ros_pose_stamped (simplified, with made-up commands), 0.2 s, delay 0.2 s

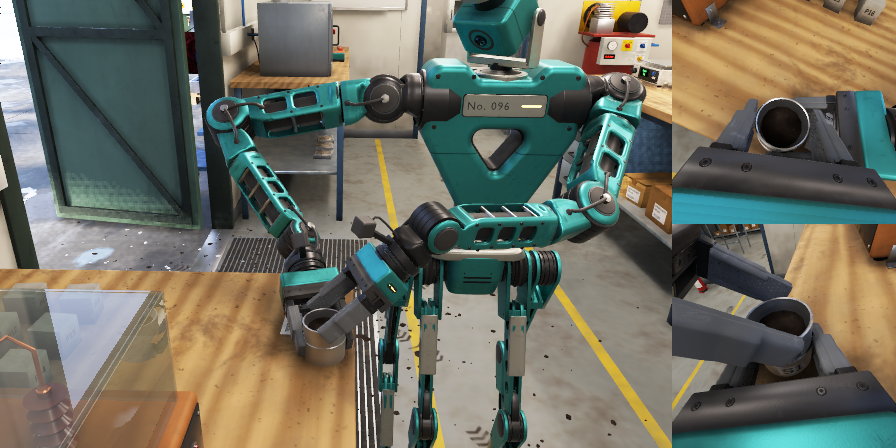R 458 -326 24, 90 25 -36, 27 -96 0, 61. L 460 -327 65, 21 -76 -61, -96 -27 0, 63. Camera 1135 -299 509, -92 -1 -40, -2 100 1
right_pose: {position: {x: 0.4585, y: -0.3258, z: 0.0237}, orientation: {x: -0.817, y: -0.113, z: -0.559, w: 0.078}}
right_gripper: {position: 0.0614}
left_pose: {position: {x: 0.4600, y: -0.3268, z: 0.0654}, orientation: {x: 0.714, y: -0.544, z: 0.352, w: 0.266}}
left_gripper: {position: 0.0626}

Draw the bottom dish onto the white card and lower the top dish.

right_pose: {position: {x: 0.4579, y: -0.3258, z: 0.0224}, orientation: {x: -0.818, y: -0.114, z: -0.559, w: 0.078}}
right_gripper: {position: 0.0536}
left_pose: {position: {x: 0.4602, y: -0.3267, z: 0.0691}, orientation: {x: 0.714, y: -0.542, z: 0.354, w: 0.267}}
left_gripper: {position: 0.0527}
